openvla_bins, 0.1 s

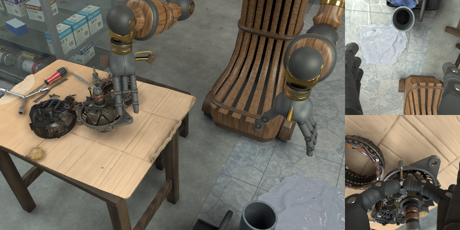R -153 -66 1016, -9 77 63, 31 63 -72, 2, tips 0 -12 129, 23 89 140, 0 8 131, -23 84 143. L 301 56 911, 2 73 68, -88 -31 37, 126, tips 0 76 145, 23 -74 147, 0 -74 147, -23 -74 147. Camera 1242, -2 -73 -68

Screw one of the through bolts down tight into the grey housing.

128 128 128 128 128 128 18 128 126 128 128 128 128 128 130 128 128 128 128 128 128 128 128 128 128 255 128 128 128 128 128 128 128 128 128 128 128 128
